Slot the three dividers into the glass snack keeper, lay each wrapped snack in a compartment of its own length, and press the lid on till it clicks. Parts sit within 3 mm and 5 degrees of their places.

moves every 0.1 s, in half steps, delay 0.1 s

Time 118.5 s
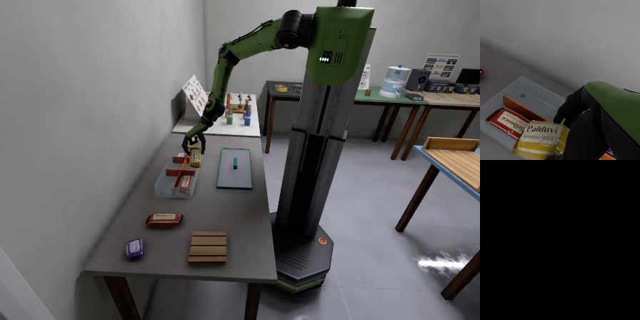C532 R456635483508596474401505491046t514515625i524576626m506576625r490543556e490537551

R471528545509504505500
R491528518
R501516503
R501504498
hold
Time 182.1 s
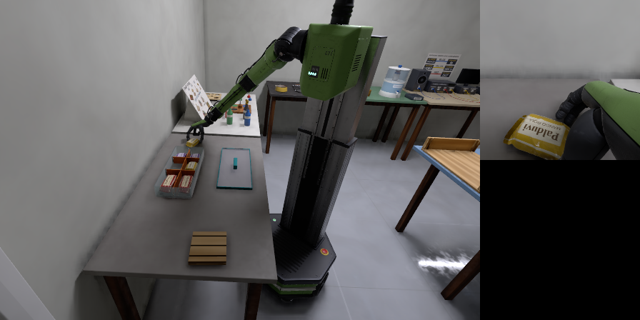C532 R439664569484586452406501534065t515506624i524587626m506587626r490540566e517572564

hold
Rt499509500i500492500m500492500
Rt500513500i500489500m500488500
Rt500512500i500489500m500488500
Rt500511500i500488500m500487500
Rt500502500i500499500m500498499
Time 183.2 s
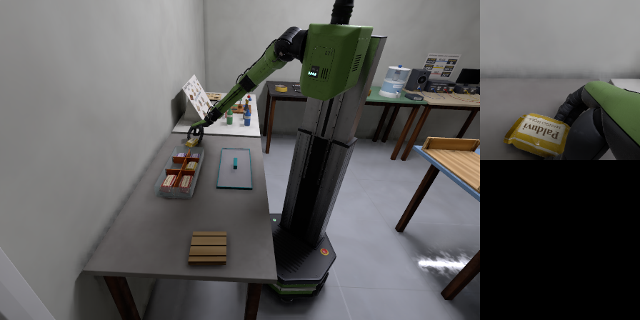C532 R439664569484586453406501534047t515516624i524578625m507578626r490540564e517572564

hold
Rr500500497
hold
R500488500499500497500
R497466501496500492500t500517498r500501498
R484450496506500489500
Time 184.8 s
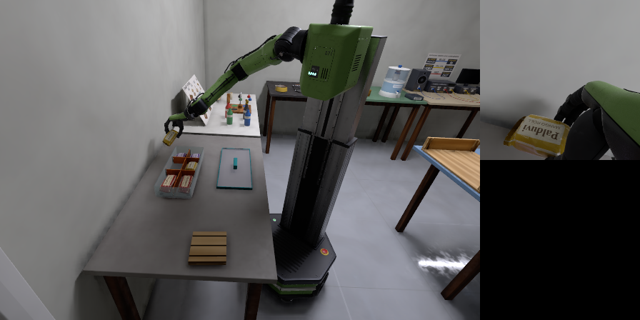C532 R417638533473596498407475527047t515515624i524577625m507577626r490543556e505560565

R547486370523484485500
R545494380523484478500
R539504393525484471500
R526516422524486470500
R513528458518488474500
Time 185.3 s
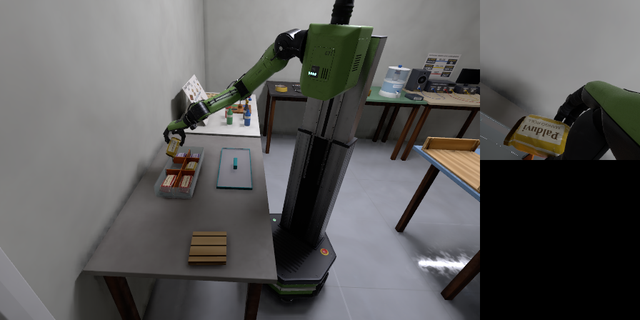C532 R428635502487598516402485510047t515515624i524577625m507577626r490543556e508582547

R504528489510494484500
hold
R500504500
hold
hold
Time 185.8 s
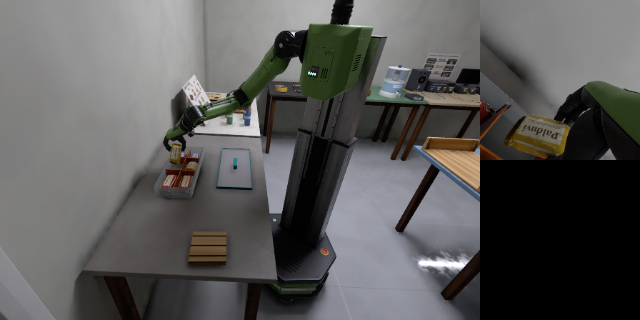C532 R430640497498597525400497504047t515515624i524577625m507577626r490543556e508587537

R500498500
R499500502
R499512504496506499500
R499528504492512497500
R499540502490508498500
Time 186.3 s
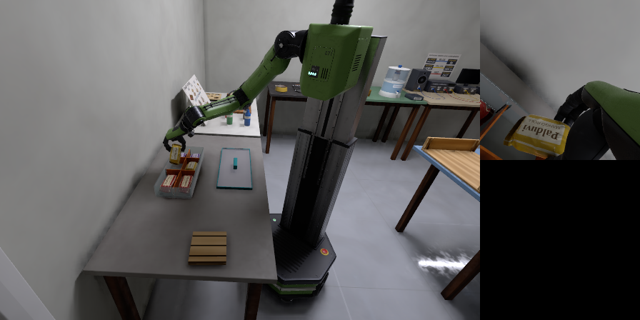C532 R430641497499597524400497506047t515515624i524577625m507577626r490543556e508587537

R499548502492502497500
R501548503494500498500t502517498m499491498
R500540500494500498500
R500524500
hold
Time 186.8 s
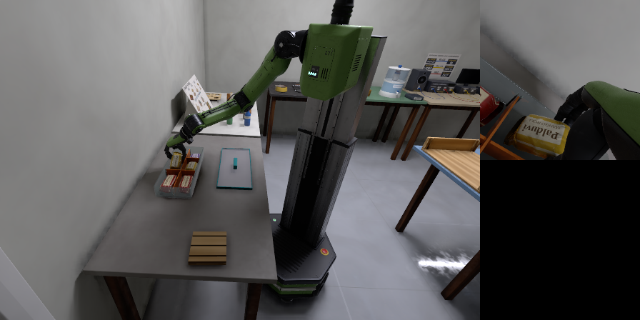C532 R430652497501598517400500510047t515515624i523577625m506577626r490543556e510590534

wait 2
Rt501513498i500494499m500494498
Rt500504500i500498500m500498500
Rt500499500i500501500m500501500
Rt500498500i500502500m500502500
Rt500497500i500504500m500503500
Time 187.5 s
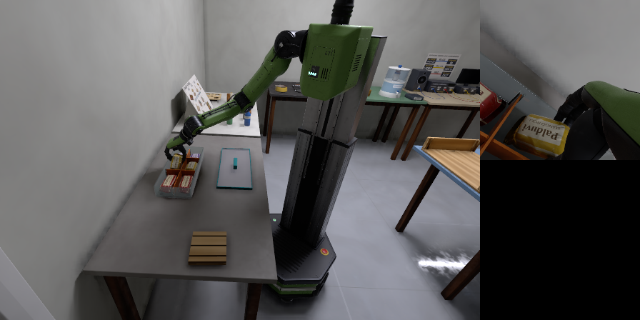C532 R430653497502599517400500510050t515513625i524577625m506578626r490543556e510590533

Rt500497500i500505500m500504500
Rm500504500
Ri500505500m500504500
Ri500505500m500504500
Ri500506500m500504500
hold
Ri500506500
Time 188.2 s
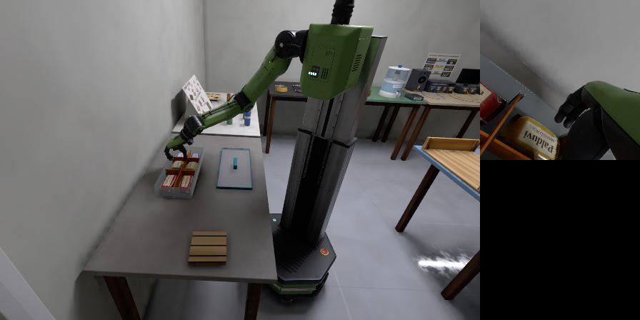C532 R430653497501599517400500510056t515510625i523580625m506582625r490543556e510590533

Ri500507500m500504501
R501502498
R519502494505498493500
R540500489512496485500i501507500
R555498488515494482500i501501500m500500499r500499502
R555496488512494483500t500501500i500496500m500498499r500499505
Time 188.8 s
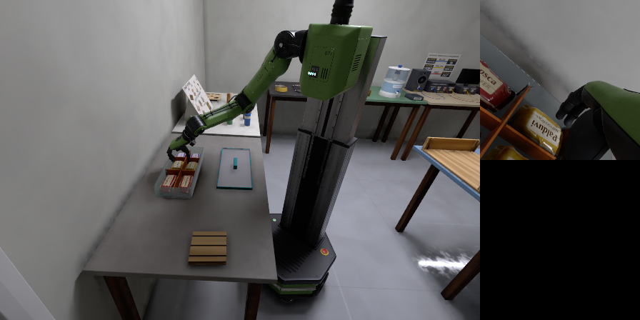C532 R436653496507597522400506508061t515510625i523587625m506585626r490543556e511591533

R536506494507496488500r500499505
R511516498m501498500r500499505
R492516497r500499505
R488508493498500499500r500499505
R491504495i501501500r500499503
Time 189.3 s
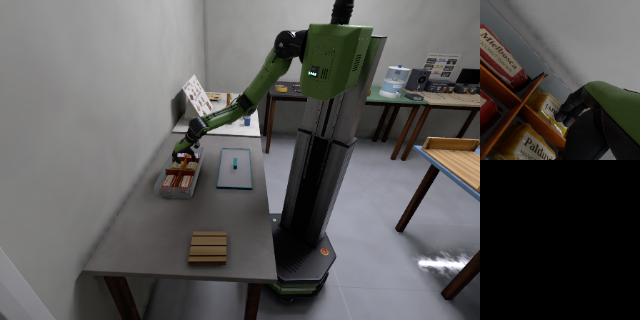C532 R442655495513596526401512506057t515511625i523581625m506583625r490541563e514593531

hold
Ri502503500
hold
R500502500
R501502503i501504501
R500502506
R500504506501500498500
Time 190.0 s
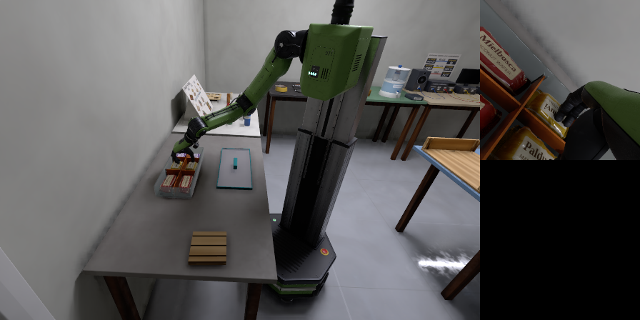C532 R441655494513596526401512506056t515511625i524581625m507582625r490540566e513593530

R501504504501500498500
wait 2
R500504500i500502500
R501500498
R503482499502500501500
R501464498504500501500
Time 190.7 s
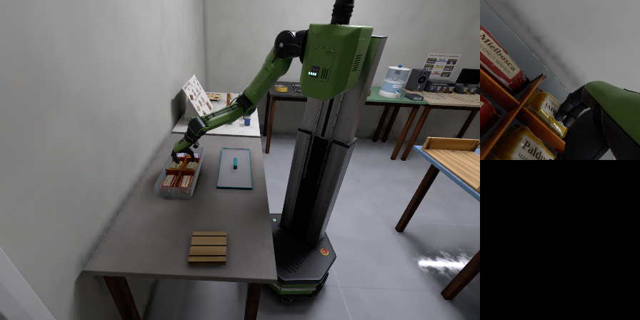C532 R441654495513596527401512506057t515511625i524584626m507582625r490540566e513593531

R500470500i499499500
Ri499498500
hold
R500500500
hold
hold
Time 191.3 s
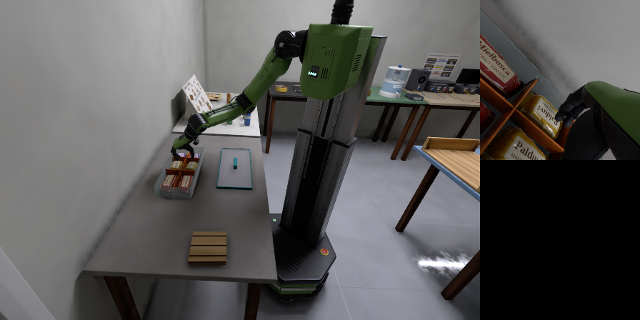C532 R441649495512595528401511506057t515511625i523583626m507582625r490540566e512592532

R501500498
hold
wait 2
R502488501493502508500t500508500i500492500m500491500
R504476499485504518500t500501500i500500499m500499500
R515478495470502525500t500507499i500497499m500497499r500500499
